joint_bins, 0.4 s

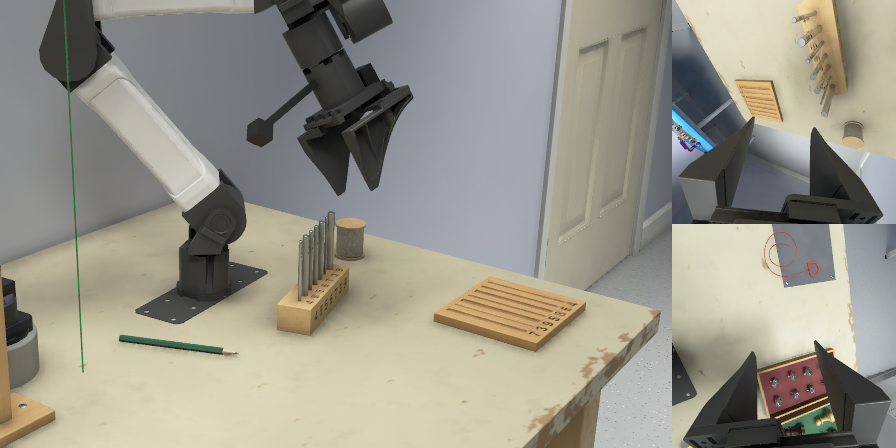R joints -40 -17 125 68 66 54, 266 -339 123, 32 27 -91, 95 -9 31, 75. L joints -36 -40 126 64 82 31, 230 369 157, 47 18 -86, -82 45 -36, 73. Camera 807 -725 544, -45 83 -34, 87 49 3

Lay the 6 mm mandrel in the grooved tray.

128 128 128 128 128 128 255 131 124 127 133 127 108 45
